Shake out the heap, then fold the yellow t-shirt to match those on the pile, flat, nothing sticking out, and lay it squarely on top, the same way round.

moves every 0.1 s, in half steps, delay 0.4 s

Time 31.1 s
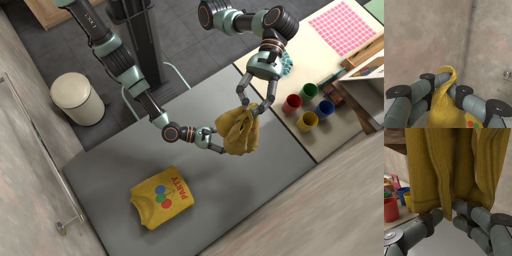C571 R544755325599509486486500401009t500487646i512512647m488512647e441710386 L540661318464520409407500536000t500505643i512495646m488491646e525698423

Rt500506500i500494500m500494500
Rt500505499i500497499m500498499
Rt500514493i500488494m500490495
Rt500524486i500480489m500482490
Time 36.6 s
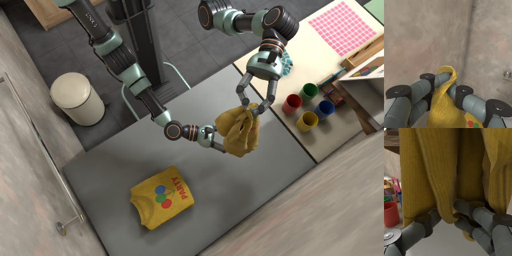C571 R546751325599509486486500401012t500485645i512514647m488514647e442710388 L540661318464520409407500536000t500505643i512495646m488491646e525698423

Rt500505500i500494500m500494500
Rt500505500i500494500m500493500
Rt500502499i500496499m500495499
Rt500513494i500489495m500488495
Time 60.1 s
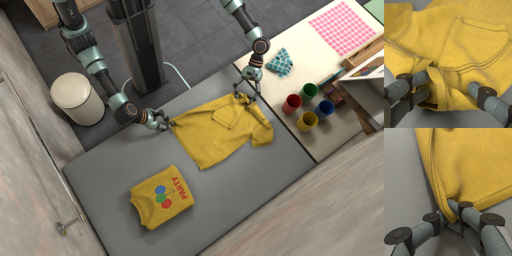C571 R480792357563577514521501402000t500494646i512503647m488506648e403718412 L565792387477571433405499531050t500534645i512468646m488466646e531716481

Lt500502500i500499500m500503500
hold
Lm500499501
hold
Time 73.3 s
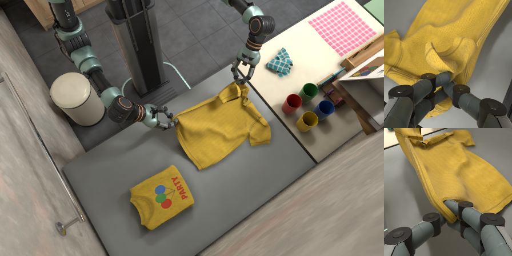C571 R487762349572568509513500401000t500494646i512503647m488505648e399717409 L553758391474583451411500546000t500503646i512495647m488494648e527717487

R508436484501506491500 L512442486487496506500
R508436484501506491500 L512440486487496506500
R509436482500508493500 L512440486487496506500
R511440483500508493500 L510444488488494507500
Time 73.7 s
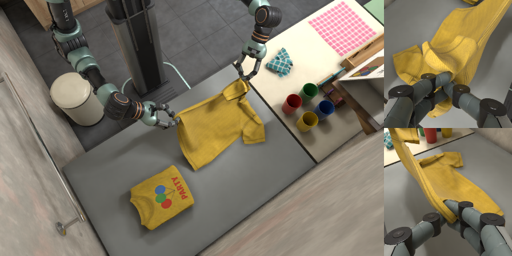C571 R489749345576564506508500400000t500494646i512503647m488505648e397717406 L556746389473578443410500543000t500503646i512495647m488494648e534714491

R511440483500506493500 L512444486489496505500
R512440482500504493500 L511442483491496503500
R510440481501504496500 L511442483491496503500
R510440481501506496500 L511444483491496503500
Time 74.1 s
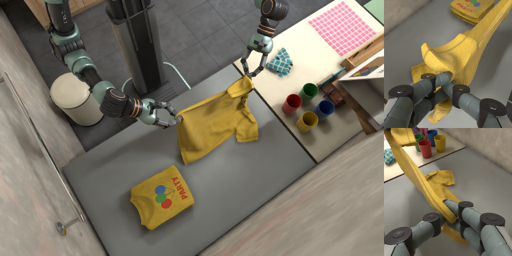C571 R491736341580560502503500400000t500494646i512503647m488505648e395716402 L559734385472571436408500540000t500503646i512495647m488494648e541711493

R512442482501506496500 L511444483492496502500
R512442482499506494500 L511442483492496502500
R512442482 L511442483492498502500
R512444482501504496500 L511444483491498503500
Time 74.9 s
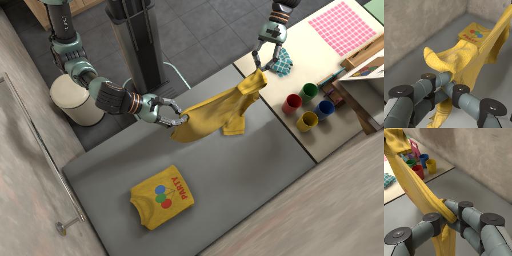C571 R497713333584555496496500400000t500494646i512503647m488505648e399715390 L564711378472561426407500536000t500503646i512495647m488494648e553706490

R513444480501506496500 L513444480491496503500
R512450482499506497500 L512450482492496502500
R508468488 L507466490494498501500
L501484498
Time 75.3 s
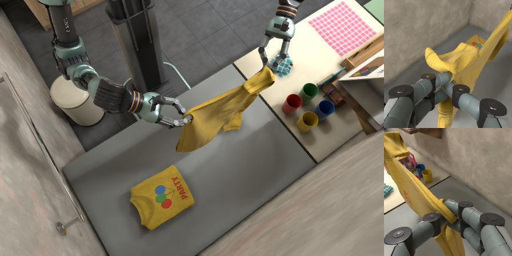C571 R500702328585552493492500400000t500494646i512503647m488505648e403714383 L567700373473557422406500533000t500503646i512495647m488494648e558704486

R496496502501500498500
R496496502
hold
hold
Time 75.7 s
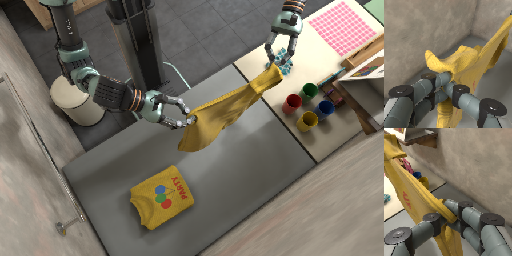C571 R502694325586551491489500401000t500494646i512503647m488505648e409712377 L569691370473553419405500531000t500503646i512495647m488494648e561702481

hold
hold
hold
hold
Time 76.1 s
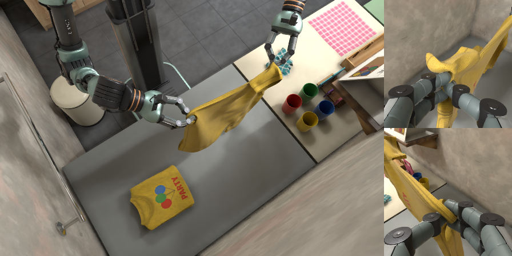C571 R502693325586550491489500401000t500494646i512503647m488505648e408712377 L569691370473553419405500531000t500503646i512495647m488494648e562702481

hold
hold
hold
hold
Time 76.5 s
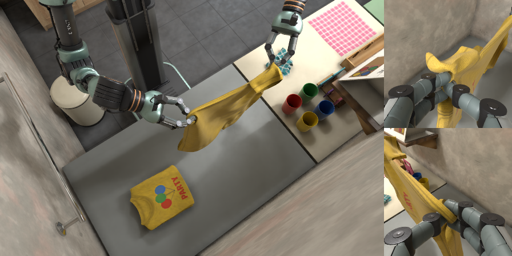C571 R502693325586550491489500401000t500494646i512503647m488505648e408712377 L569691370473553419405500531000t500503646i512495647m488494648e562702481

hold
hold
hold
hold
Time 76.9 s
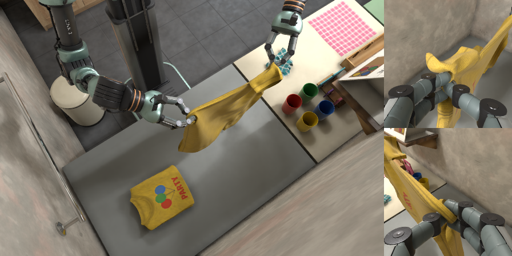C571 R502693325586550491489500401000t500494646i512503647m488505648e408712377 L569691370473553419405500531000t500503646i512495647m488494648e562702481

hold
hold
hold
hold
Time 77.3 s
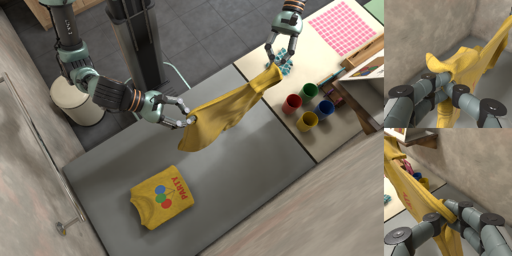C571 R502693325586550491489500401000t500494646i512503647m488505648e408712377 L569691370473553419405500531000t500503646i512495647m488494648e562702481

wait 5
R522446467 L523446465
R546392430 L546392430
R562362407 L562362407
R552388422 L551386419
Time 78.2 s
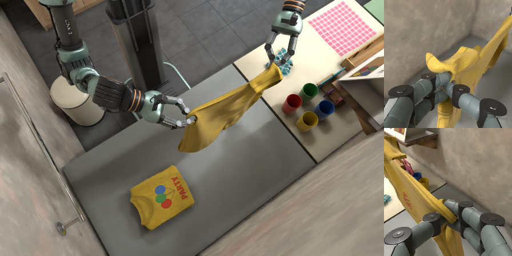C571 R502693325586550491489500401000t500494646i512503647m488505648e408712377 L569691370473553419405500531000t500503646i512495647m488494648e562702481

R524438463 L523438462
R490498515 L490498515
R456566562 L460566564
R439612589 L442612591
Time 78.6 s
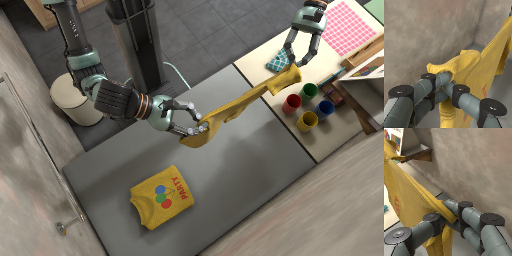C571 R511673311586550491489501401000t500494646i512503647m488505648e424703362 L579671356473553419405499532000t500503646i512495647m488494648e566696458

R438628591 L438628593
R459590562 L458588561
R484538521
R518464469 L518464469
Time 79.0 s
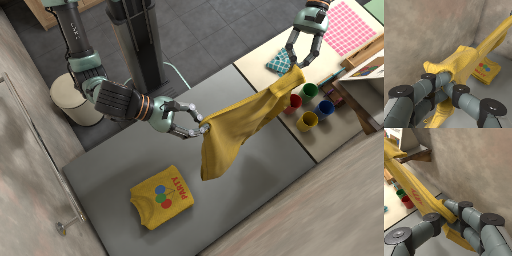C571 R509679315586550491489501401000t500494646i512503647m488505648e424702361 L576676360473553419405500531000t500503646i512495647m488494648e566695457

R545408429 L546408430
R560370410 L560370410
R555376421 L553378420
R529422459 L526422457
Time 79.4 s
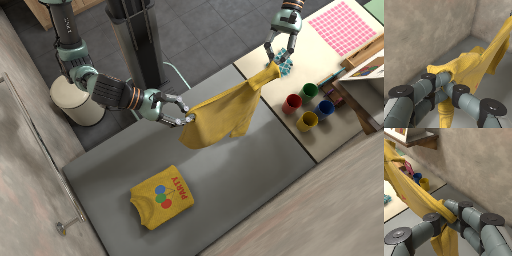C571 R502693325586550490489500401000t500494646i512503647m488505648e408712377 L569690370474552419405500531000t500503646i512495647m488494648e561702481

R497484505 L497484505
R463556552 L465556553
R443606582 L445606583
R437630592 L438628593
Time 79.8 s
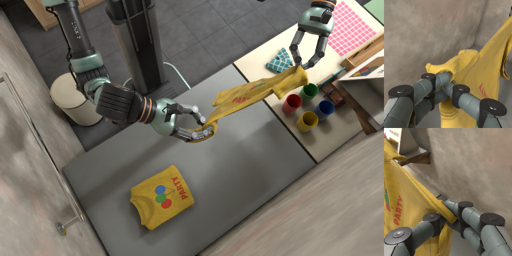C571 R514670308586550491490501401000t500494646i512503647m488505648e427700359 L580668353473553420405499532000t500503646i512495647m488494648e567693453

R452600569 L454600570
R476550532 L476550532
hold
hold
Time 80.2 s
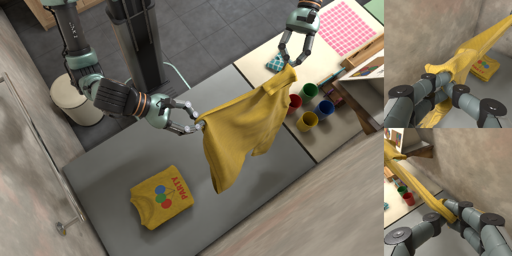C571 R506684319586550491489500401000t500494646i512503647m488505648e420706366 L573681364474553419405500531000t500503646i512495647m488494648e565698464

hold
hold
hold
hold
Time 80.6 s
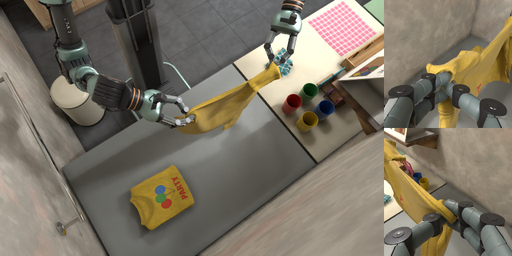C571 R502694325586550491489500401000t500494646i512503647m488505648e408712377 L569691370474553419405500531000t500503646i512495647m488494648e561702481

hold
R499500502 L499498502
hold
hold
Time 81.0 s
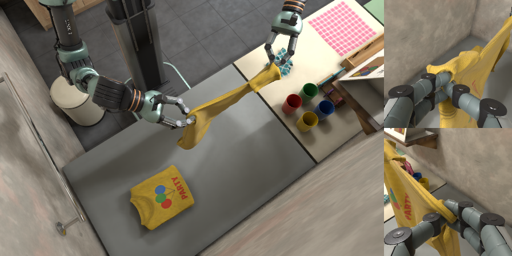C571 R502693325586550491489500401000t500494646i512503647m488505648e408712377 L569691370473553419405500531000t500503646i512495647m488494648e561702481

hold
hold
L498498503
R497498501
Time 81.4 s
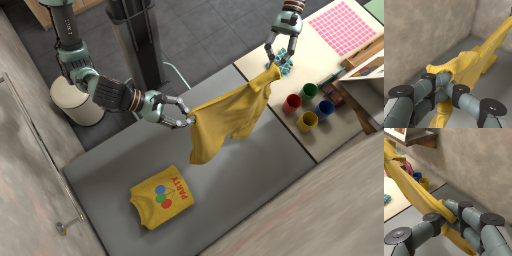C571 R502694325586550491489501401000t500494646i512503647m488505648e408712377 L569691370473553419405500531000t500503646i512495647m488494648e562702482

hold
hold
hold
hold
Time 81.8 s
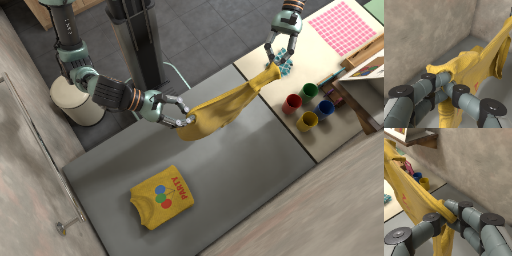C571 R502694325586550491489500401000t500494646i512503647m488505648e408712377 L569691370473553419405500531000t500503646i512495647m488494648e562701482

hold
hold
hold
hold
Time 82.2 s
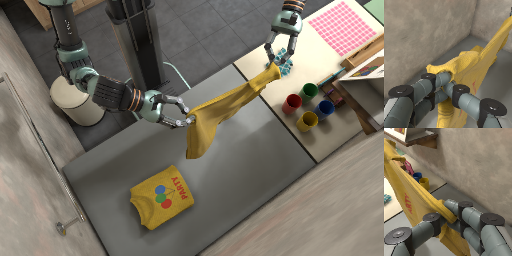C571 R502694325586550491489500401000t500494646i512503647m488505648e408712377 L569691370473553419405500531000t500503646i512495647m488494648e562701482

hold
hold
hold
hold
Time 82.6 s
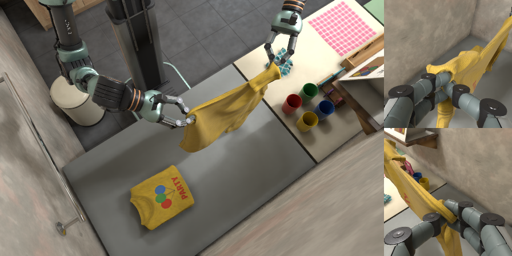C571 R502694325586550491489500401000t500494646i512503647m488505648e408712377 L569691370473553419405500531000t500503646i512495647m488494648e562701482

hold
hold
hold
hold
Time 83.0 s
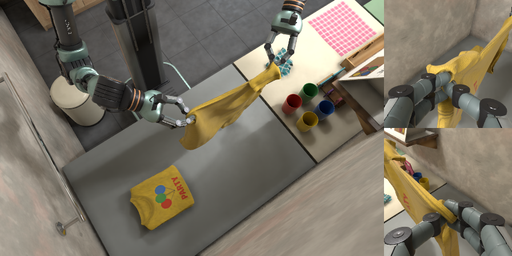C571 R502694325586550491489500401000t500494646i512503647m488505648e408712377 L569691370473553419405500531000t500503646i512495647m488494648e562701482

hold
hold
hold
hold
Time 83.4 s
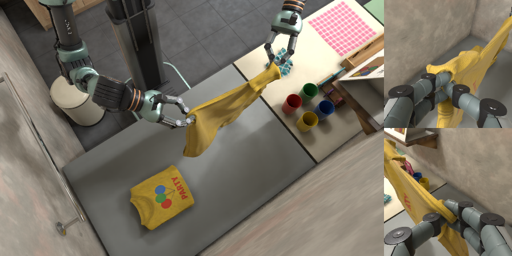C571 R502694325586550491489500401000t500494646i512503647m488505648e408712377 L569691370473553419405500531000t500503646i512495647m488494648e562701482

hold
hold
hold
hold
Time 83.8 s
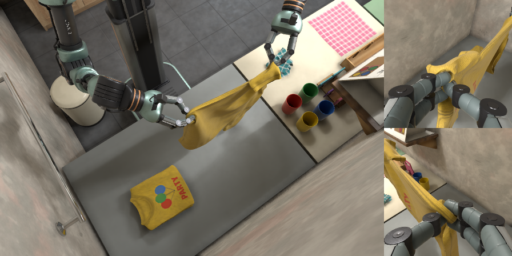C571 R502694325586550491489500401000t500494646i512503647m488505648e408712377 L569691370473553419405500531000t500503646i512495647m488494648e562701482

hold
hold
hold
hold
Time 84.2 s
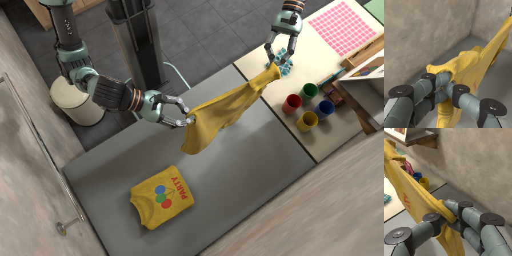C571 R502694325586550491489500401000t500494646i512503647m488505648e408712377 L569691370473553419405500531000t500503646i512495647m488494648e562701482

hold
hold
hold
hold
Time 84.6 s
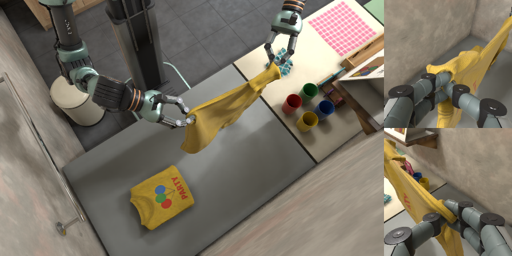C571 R502694325586550491489500401000t500494646i512503647m488505648e408712377 L569691370473553419405500531000t500503646i512495647m488494648e562701482

hold
hold
hold
hold
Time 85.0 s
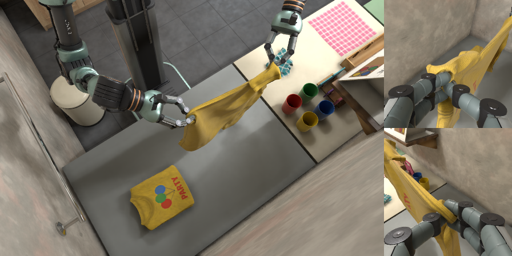C571 R502694325586550491489500401000t500494646i512503647m488505648e408712377 L569691370473553419405500531000t500503646i512495647m488494648e562701482

hold
hold
hold
hold
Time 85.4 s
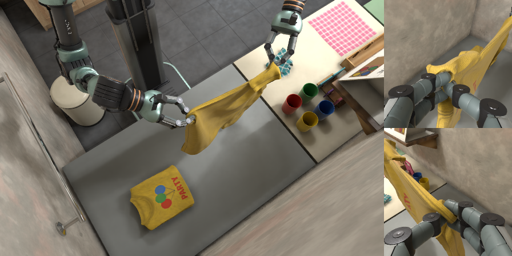C571 R502694325586550491489500401000t500494646i512503647m488505648e408712377 L569691370473553419405500531000t500503646i512495647m488494648e562701482

hold
hold
R500504500 L500492500
R501512498 L501484498
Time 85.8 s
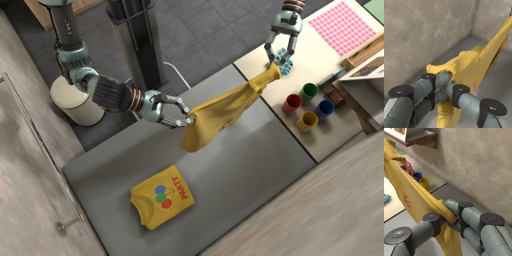C571 R502694325586550491489500401000t500494646i512503647m488505648e408712377 L569691370473553419405500531000t500503646i512495647m488494648e562701482

R501516498 L501480498
R501516498 L499480497
R503514499 L499480497
R503514499 L501480498
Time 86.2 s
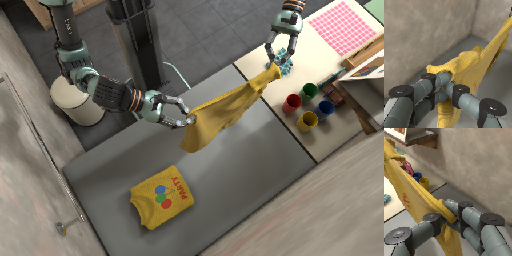C571 R502694325586550491489500401000t500494646i512503647m488505648e408712377 L569690370473553419405500531000t500503646i512495647m488494648e562701482

R501516498 L501480498
R501516498 L501482498
R501514498 L501482498
R501512498 L501482498
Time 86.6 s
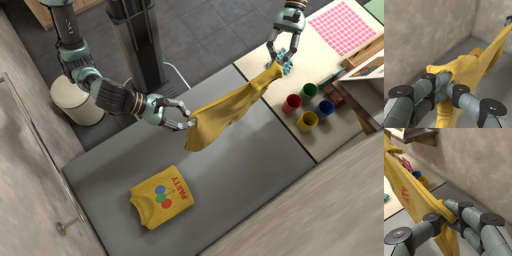C571 R503698324586550491489500401000t500494646i512503647m488505648e409713379 L570687369473553419405500531000t500503646i512495647m488494648e563701479

R500508500 L500488500
hold
hold
hold
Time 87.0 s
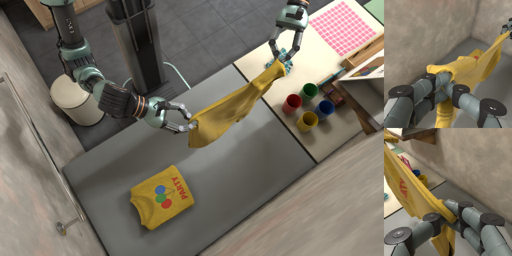C571 R504701324586550491489500401000t500494646i512503647m488505648e409713381 L570683368473553419405500531000t500503646i512495647m488494648e564699477

hold
hold
R498498499 L498498499
hold
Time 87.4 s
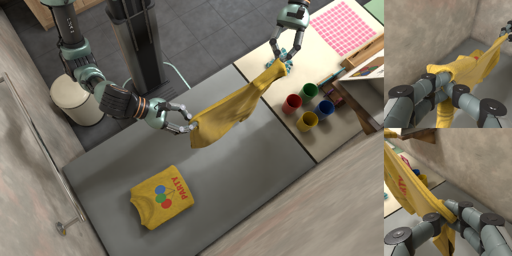C571 R504702324586550491489500401000t500494646i512503647m488505648e409714381 L570683368473553419405500531000t500503646i512495647m488494648e565699476

hold
hold
hold
hold
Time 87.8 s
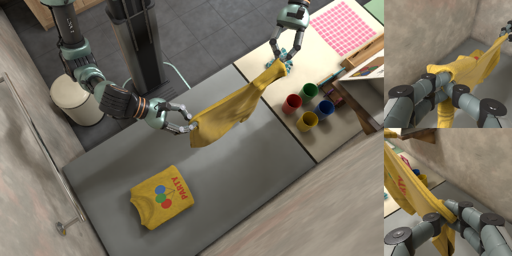C571 R504702323586550491489500401000t500494646i512503647m488505648e409714381 L570683368473553419405500531000t500503646i512495647m488494648e565699476

R499498502
hold
hold
hold
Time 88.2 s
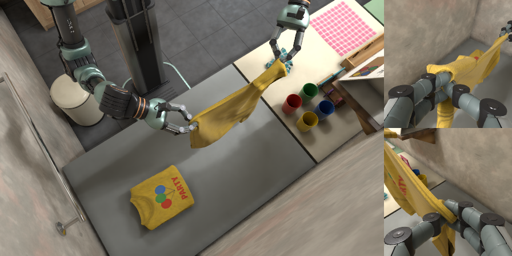C571 R504702323586550491489500401000t500494646i512503647m488505648e409714381 L570683368473553419405500531000t500503646i512495647m488494648e565699475

hold
hold
hold
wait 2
R510494478 L510492478499496502500
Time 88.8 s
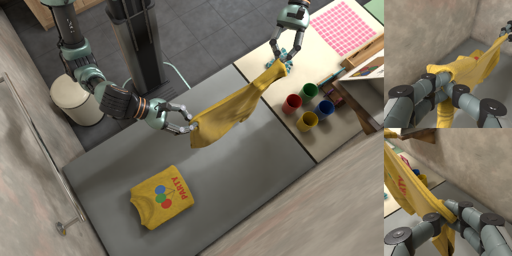C571 R504702323586550491489500401000t500494646i512503647m488505648e410714381 L570683368473553419405500531000t500503646i512495647m488494648e565699475

R524488453 L523488455497492501500
R531488439 L528488439497490501500
R529492438 L529492438497490501500
R529492442 L529492442496490499500
R526492446 L527494448496490499500
R526492450 L525494452494488501500
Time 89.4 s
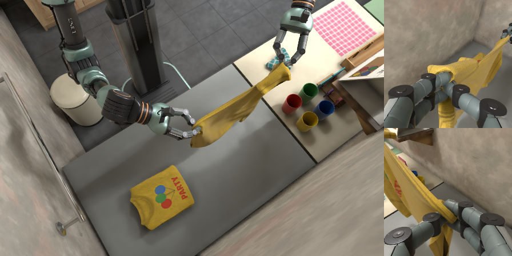C571 R507701317586550491489500401000t500494646i512503647m488505648e413712378 L573681362476552418404500528000t500503646i512495647m488494648e563700469

R525494452 L525494452494488501500
R526496450 L526496450496490499500
R525498447 L524500449496490499500
R526504446 L525504447496490499500
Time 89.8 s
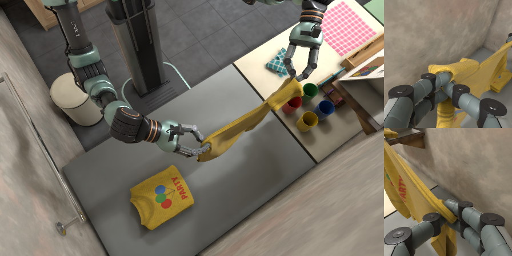C571 R513700305586550491489501401000t500494646i512503647m488505648e421708369 L580680350481550415402500522000t500503646i512495647m488494648e559700455

R526508446498502499500 L528508447494490501500
R528516447499504497500 L528514447494492501500
R529522445499504497500 L528522447496492499500
R527530448499504497500 L527530448496492499500
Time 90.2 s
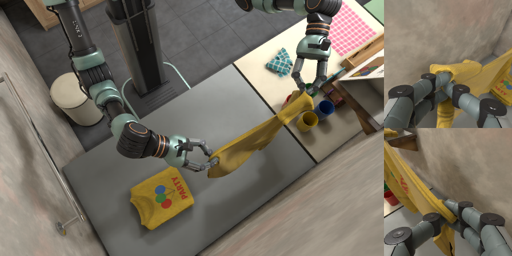C571 R519700294586550491490501401000t500494646i512503647m488505648e428702362 L585680339487547413401500515000t500503646i512495647m488494648e557698446

R523534455 L524536453493492500500
R515538467499504497500 L515538467493492500500
R509538479 L509538482496492499500
R501540496498502499500 L501540498
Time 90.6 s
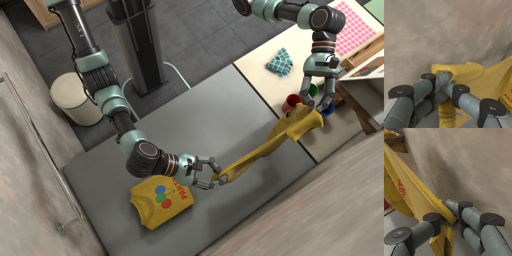C571 R525704282587549490488501401000t500494646i512503647m488505648e435695356 L591684327491544411400500509000t500503646i512495647m488494648e555695438

R494540508499498502500 L494542508500498500500
R490548519 L488548518503498499500
R486552524499498504500 L486550524
R483554529499498504500 L484552528503500499500
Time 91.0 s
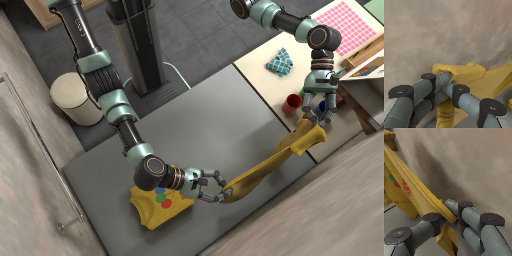C571 R529713275587547488486501401000t500494646i512503647m488505648e438690353 L595693320496541409400500504000t500503646i512495647m488494648e552694434

R480550530501496503500 L483552529503500499500
R482548531499494504500 L482550531506504499500
R480546530498494506500 L481548533507506500500
R478548536500494507500 L481548536508508498500
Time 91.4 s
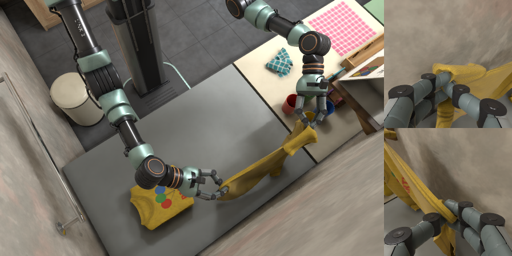C571 R527723279586549489488500401000t500494646i512503647m488505648e438692355 L593703323497542409400500504000t500503646i512495647m488494648e549699438

R476550539500494507500 L479548539508508498500
R475548541500492507500 L478546541508508498500
R475550546500492507500 L474548543508508498500
R471552548500494507500 L472550546508510498500
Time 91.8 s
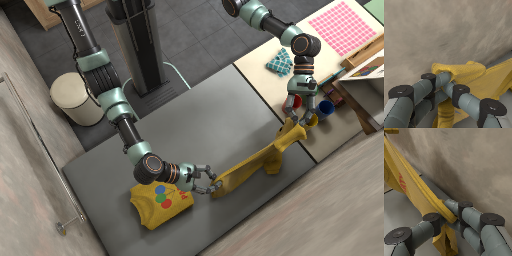C571 R523734285585552493492499400000t500494646i512503647m488505648e435697358 L589714330494546411400500506000t500503646i512495647m488494648e547704444

R471550551499494504500 L472546546508508498500
R470552552499492504500 L472548549508508498500
R469552554500492507500 L470548552508508498500
R467550553500494507500 L470548552508510498500
